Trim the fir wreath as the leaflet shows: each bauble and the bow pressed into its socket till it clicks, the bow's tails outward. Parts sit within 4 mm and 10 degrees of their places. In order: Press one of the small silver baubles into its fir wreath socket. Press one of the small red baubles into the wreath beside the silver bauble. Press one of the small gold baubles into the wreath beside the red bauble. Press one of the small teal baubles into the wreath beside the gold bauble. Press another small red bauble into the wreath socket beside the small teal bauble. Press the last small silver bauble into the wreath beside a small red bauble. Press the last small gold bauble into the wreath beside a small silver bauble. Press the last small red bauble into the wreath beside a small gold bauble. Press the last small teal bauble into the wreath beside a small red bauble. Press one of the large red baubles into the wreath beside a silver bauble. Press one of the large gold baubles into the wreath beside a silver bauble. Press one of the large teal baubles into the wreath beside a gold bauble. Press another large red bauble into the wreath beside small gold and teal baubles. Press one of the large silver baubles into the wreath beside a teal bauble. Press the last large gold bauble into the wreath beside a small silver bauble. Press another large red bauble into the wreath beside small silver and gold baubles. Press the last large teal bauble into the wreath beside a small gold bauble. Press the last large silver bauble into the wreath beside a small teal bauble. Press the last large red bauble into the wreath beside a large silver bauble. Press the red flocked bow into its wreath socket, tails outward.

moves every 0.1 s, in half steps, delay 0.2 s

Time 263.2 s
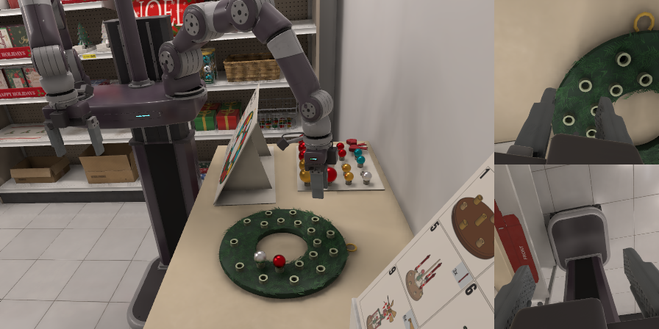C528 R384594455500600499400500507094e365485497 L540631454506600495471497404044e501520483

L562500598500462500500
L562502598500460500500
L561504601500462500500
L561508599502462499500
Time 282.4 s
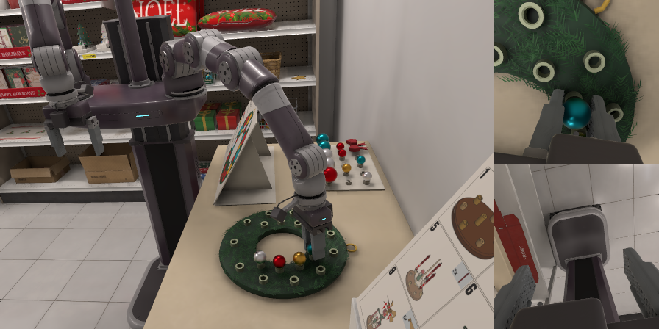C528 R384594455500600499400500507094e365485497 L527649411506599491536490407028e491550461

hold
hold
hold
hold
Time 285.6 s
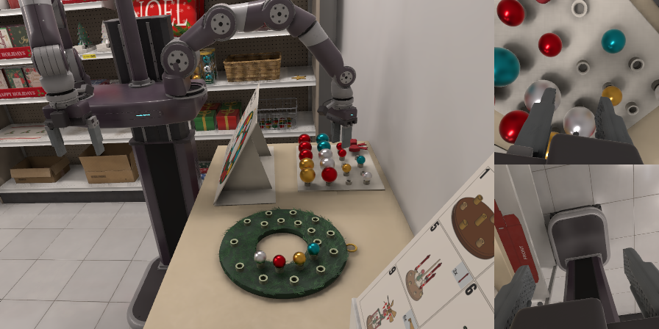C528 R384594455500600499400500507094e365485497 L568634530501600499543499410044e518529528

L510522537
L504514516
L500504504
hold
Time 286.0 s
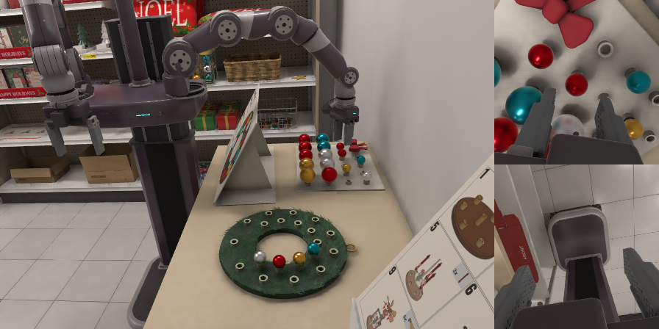C528 R384594455500600499400500507094e365485497 L572638539500600499544499410044e519535533

hold
L499516498
L499534498
L499550498
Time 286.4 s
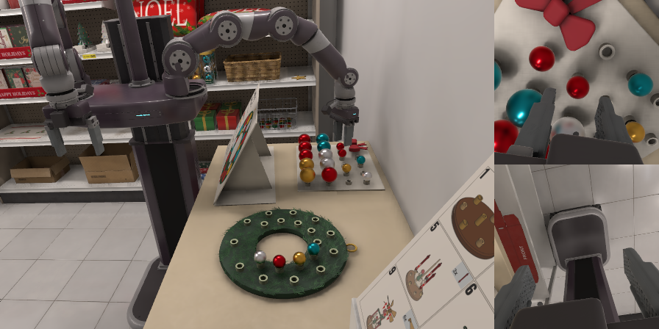C528 R384594455500600499400500507094e365485497 L572640539500600499544499410044e520536533

L500552500
L497542499
L497526499
hold
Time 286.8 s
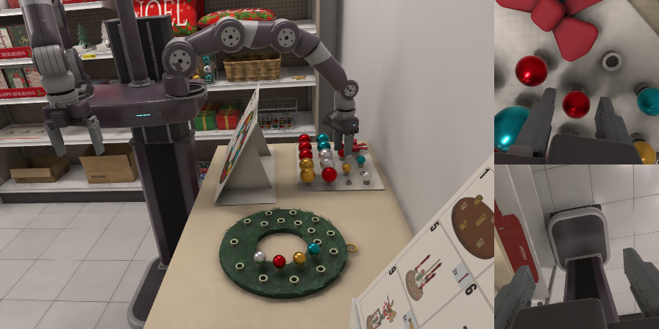C528 R385594455500600499400500507094e365485497 L572650539500600499544500410044e521545533

L498502501
hold
L498498501500500500460
L500496500500500500460
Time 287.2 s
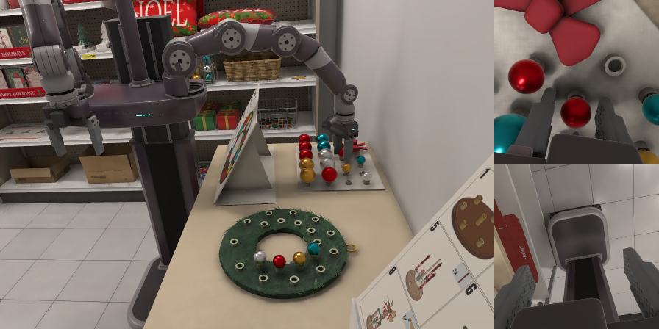C528 R384594455500600499400500507094e365485497 L572651539500600499544499410044e521547533

L498496501500500500460
L497498499
hold
hold
hold
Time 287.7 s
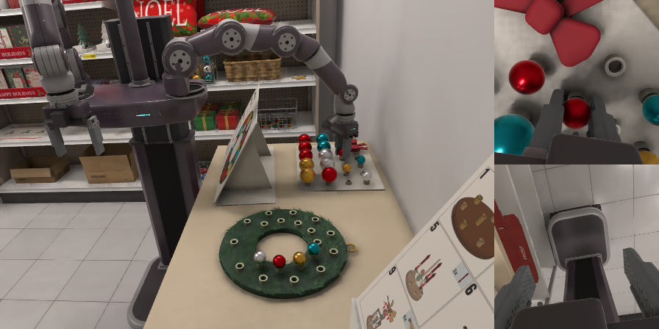C528 R384594455500600499400500507094e365485497 L572651539500600499544499410028e521547533

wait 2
L498480501
L497460497
L492440484
L483430464500498500500
L477432436
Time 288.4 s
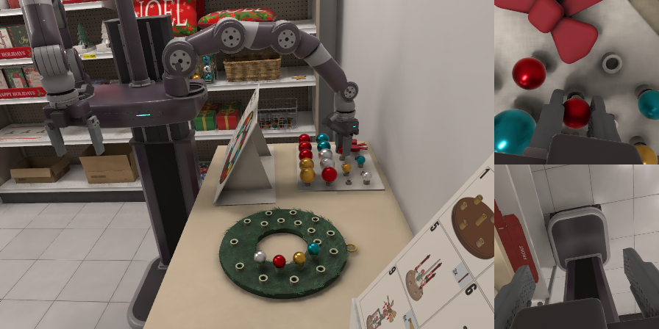C528 R384594455500600499400500507094e365485497 L572646539500600499544499410028e520540533

L467446412501498502500
L461464397501498502500
L459476391
L461484391498498501500
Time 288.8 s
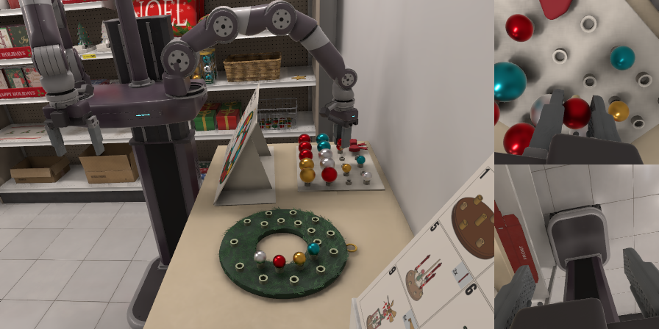C528 R384594455500600499400500507094e365485497 L566633521501600500545500411028e517526522

L459490391
L458494390498498501500
L458496390499496503500
L461498391
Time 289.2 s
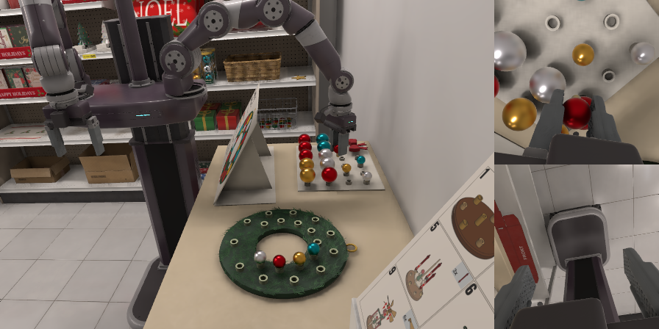C528 R384594455500600499400500507094e365485497 L558631499501600500546500411028e513521509

L461498391500498500500
L459498391
L458498390498498501500
L458498390498498501500
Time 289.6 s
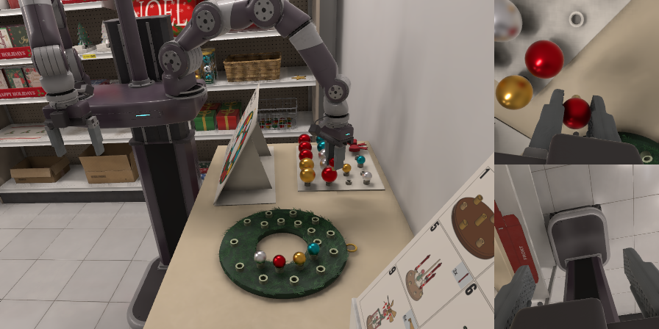C528 R384594455500600499400500507094e365485497 L551631479500600501548500412028e508521494

L461500391498498501500
L461500391497498499500
L459502391497496499500
L459504391
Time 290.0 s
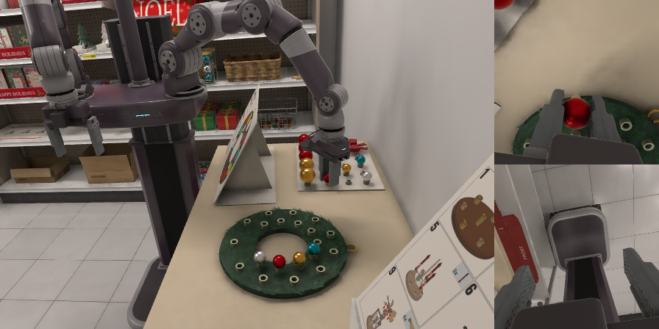C528 R384594455500600499400500507094e365485497 L543631456500600501549501413028e502524481

L462508393498498501500
L465512400
L469518416498498501500
L477524442
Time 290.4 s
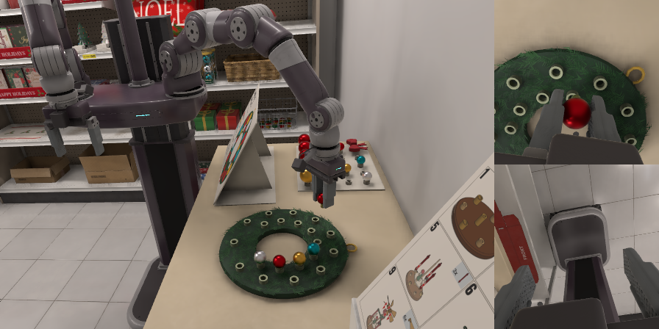C528 R384594455500600499400500507094e365485497 L534633431500600500551500414028e497532469

L486526469
L494518490
L497506499499500498500
hold
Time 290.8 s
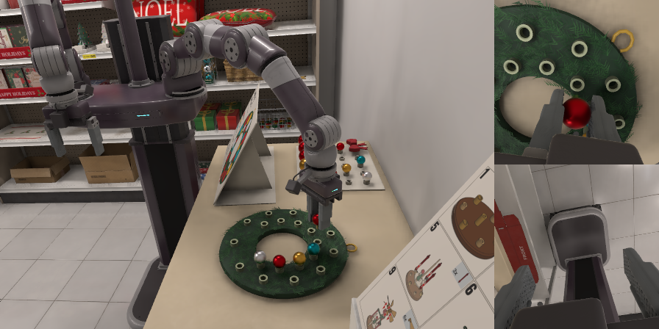C528 R384594455500600499400500507094e365485497 L531638423499600500551500414028e495539465

hold
L496510501
L496522501
L497528503
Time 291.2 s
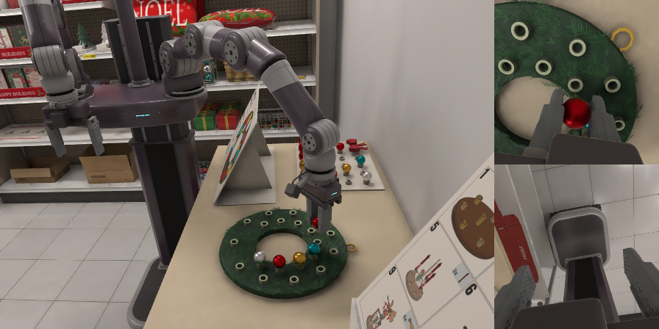C528 R384594455500600499400500507094e365485497 L531638422500600500551500414028e495540465

L497526503
L497522503
L498516501
L498514501
